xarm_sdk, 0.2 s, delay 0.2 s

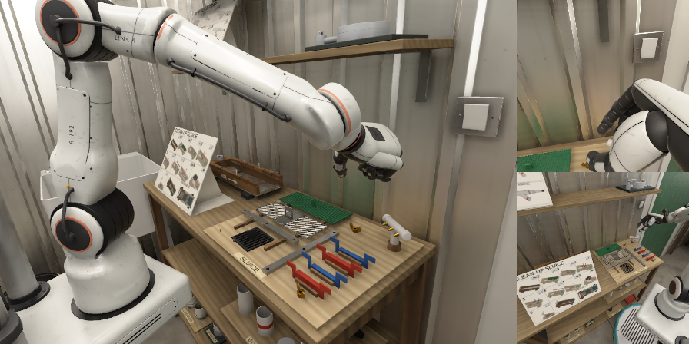R 509 -381 244, 51 40 -76, 73 -68 13, 19, tips 21 36 177, 22 90 179, 9 62 105, -14 57 94, -30 55 85. Base. Camera -163 -591 483, 76 57 -33, 58 -81 -7
arm.set_servo_cartesian([508.6, -381.3, 243.8, 170.4, -39.7, 53.2])
arm.set_gripper_position(119)
arm.move_thumb(21.3, 35.6, 176.7)
arm.move_index(22.0, 90.0, 178.6)
arm.move_middle(8.7, 62.0, 105.3)
arm.move_ring(-13.7, 56.7, 93.9)
arm.move_little(-30.1, 55.3, 85.1)
base.move(0.0, 0.0, 0.0)

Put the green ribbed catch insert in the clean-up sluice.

arm.set_servo_cartesian([573.4, -414.6, 182.6, 175.7, -34.0, 61.0])
arm.set_gripper_position(0)
arm.move_thumb(21.8, 46.2, 174.7)
arm.move_index(22.5, 80.8, 176.3)
arm.move_middle(8.7, 62.1, 103.3)
arm.move_ring(-13.7, 57.2, 91.9)
arm.move_little(-30.1, 55.8, 83.1)
